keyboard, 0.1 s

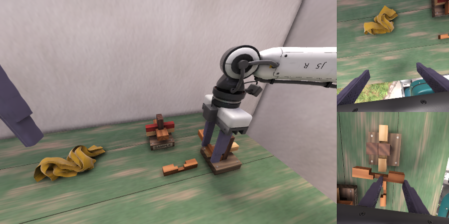R 134 284 252, -4 100 0, 16 0 -99, 53. L -280 118 116, 0 100 0, 97 0 25, 128. Base. Camera 401, 0 49 87, 100 0 0

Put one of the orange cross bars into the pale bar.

R> d8 f4 w2 x10
